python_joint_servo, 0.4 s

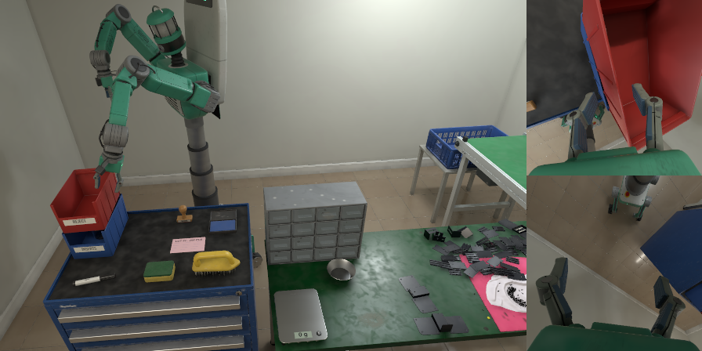R joints 153 16 47 114 -35 -62 58, 385 -111 525, 0 0 -100, 0 100 0, 116. L joints 125 2 -55 84 -109 67 -10, 562 567 437, 33 -16 -93, 84 -40 37, 56. Torso joints 472. Base. Camera 620 1800 1145, -43 -73 -53, -85 52 -4
right.servo_j([2.663, 0.275, 0.814, 1.987, -0.607, -1.076, 1.020])
right.gripper.move(0.116)
left.servo_j([2.173, 0.033, -0.963, 1.460, -1.903, 1.168, -0.176])
left.gripper.move(0.056)
torso.move(0.472)
base.move(0.000, 0.000, 0.000)

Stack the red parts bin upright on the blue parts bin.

right.servo_j([2.664, 0.276, 0.814, 1.990, -0.607, -1.074, 1.021])
left.servo_j([2.239, 0.009, -1.003, 1.474, -1.949, 1.222, -0.149])
